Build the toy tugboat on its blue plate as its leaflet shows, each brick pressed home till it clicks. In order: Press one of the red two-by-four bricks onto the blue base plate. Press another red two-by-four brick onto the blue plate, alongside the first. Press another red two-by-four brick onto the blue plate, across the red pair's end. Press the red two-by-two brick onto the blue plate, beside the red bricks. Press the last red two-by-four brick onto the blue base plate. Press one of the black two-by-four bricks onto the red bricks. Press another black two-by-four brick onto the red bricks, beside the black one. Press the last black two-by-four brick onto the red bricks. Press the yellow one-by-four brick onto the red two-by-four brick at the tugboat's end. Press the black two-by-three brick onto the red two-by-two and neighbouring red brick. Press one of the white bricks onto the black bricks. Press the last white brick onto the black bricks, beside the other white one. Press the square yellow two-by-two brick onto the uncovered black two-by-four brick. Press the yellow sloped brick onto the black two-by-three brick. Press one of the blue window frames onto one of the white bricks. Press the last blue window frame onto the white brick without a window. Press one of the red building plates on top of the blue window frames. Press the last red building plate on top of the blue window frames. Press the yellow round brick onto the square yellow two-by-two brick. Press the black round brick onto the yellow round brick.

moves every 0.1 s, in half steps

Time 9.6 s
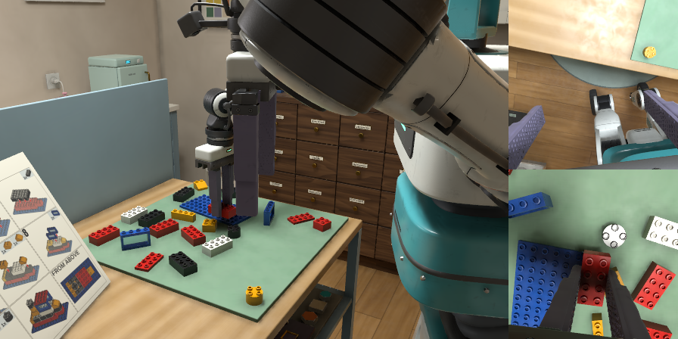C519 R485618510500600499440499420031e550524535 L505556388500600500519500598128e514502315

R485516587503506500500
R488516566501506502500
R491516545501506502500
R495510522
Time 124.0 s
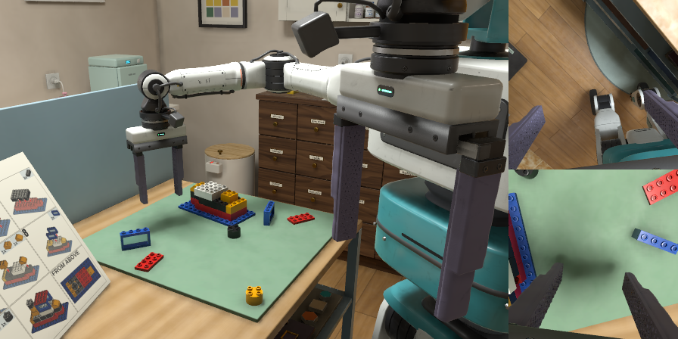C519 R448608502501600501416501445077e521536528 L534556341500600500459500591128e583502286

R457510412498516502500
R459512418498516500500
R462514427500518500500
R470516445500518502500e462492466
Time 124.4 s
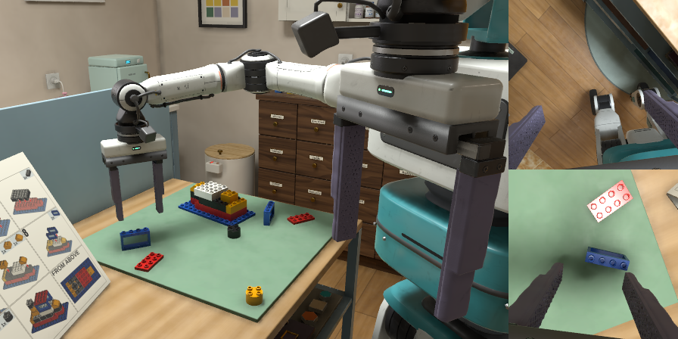C519 R440610485500600501410501456077e508535519 L534556341500600500459500591128e583502286

R482516464498518502500
R492508483
R498502496500504500500
hold
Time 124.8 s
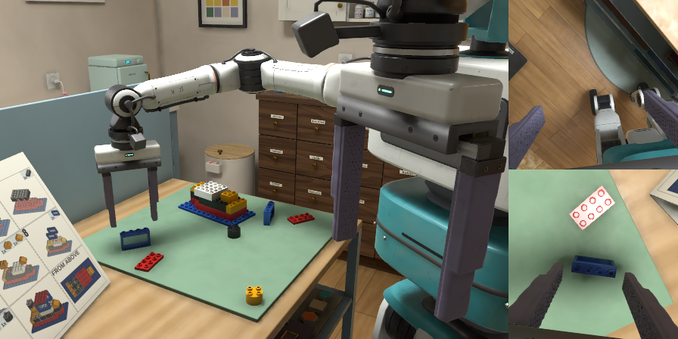C519 R438612482500600500407500463077e505534516 L534556341500600500459500591128e583502285

hold
hold
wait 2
R500500502
hold
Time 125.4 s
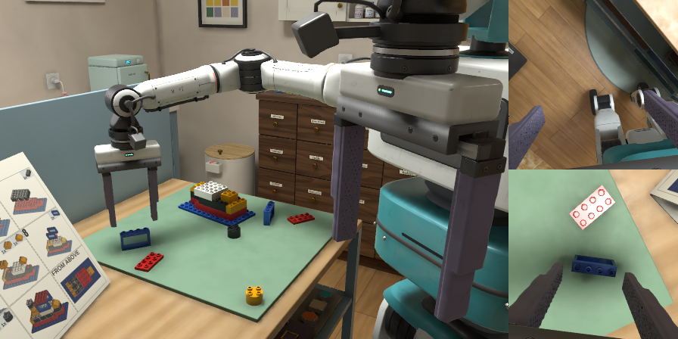C519 R438612482500600500407500463077e505534516 L534556341500600500459500591128e583502285

hold
hold
R500520498
R500542498
R500552498500498500500
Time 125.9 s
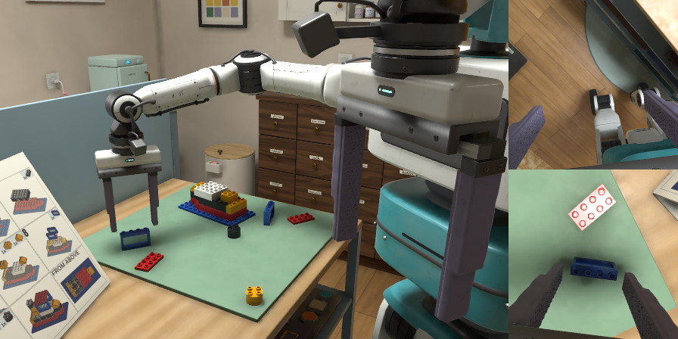C519 R438616482500600500407500463077e504535515 L534556341500600500459500591128e583502285

R500546498
R500530500
R498516500
hold
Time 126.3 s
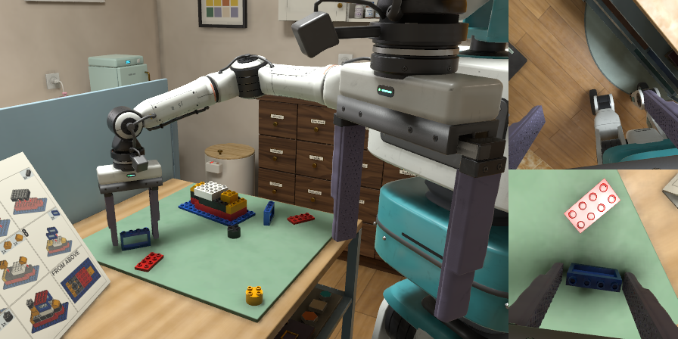C519 R438624482500600500407500462077e503537514 L534556341500600500459500591128e583502285

hold
R500500500500500500460
R500500500500500500460
R500500500500500500460
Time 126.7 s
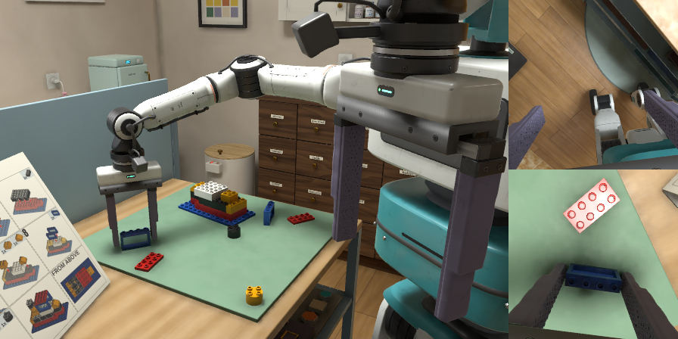C519 R438624482500600500407500462063e503537514 L534556341500600500459500591128e583502285

R502500500500500500460
R502500500500500500490
R500500500500500500490
R500498502500502500490
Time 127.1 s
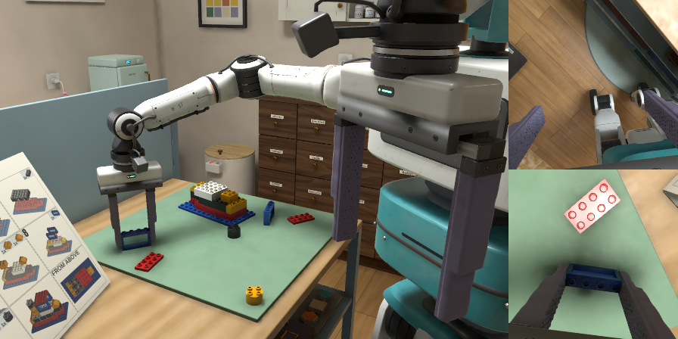C519 R438624482500600500407500462063e503537514 L534556341500600500459500591128e583502285

R502488504500512500500
R507476509500522500500
R518472522500528500500
R528470537500534500500
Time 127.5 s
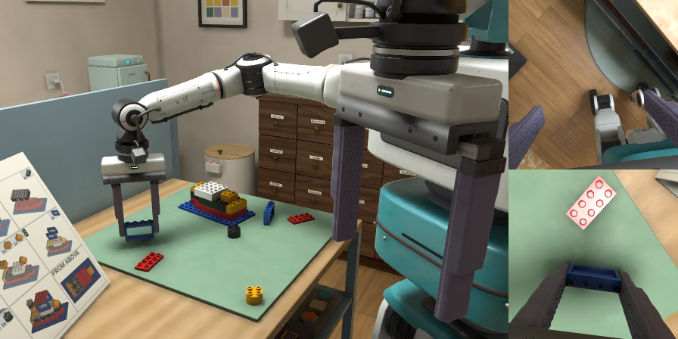C519 R441619486500600500402500479063e506536517 L534556340500600500459500591128e583502285

R540470554500536500500
R549468563500536498500
R556466571498536498500
R558468576500536498500
